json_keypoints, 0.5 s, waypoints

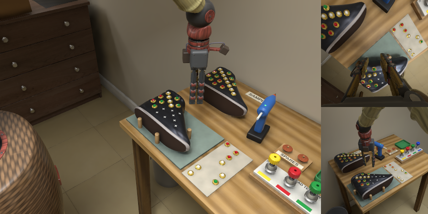R 696 28 140, 0 -5 -100, -48 -88 4, 41. Camera 226 -577 694, 38 68 -63, 88 -48 0
{"arm": {"points": [695.6, 33.5, 260.2, 710.5, 54.6, 139.1, 681.1, 1.1, 141.6]}}

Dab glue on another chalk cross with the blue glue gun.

{"arm": {"points": [743.8, 38.1, 238.9, 812.6, 13.0, 133.3, 744.3, -47.6, 143.1]}}
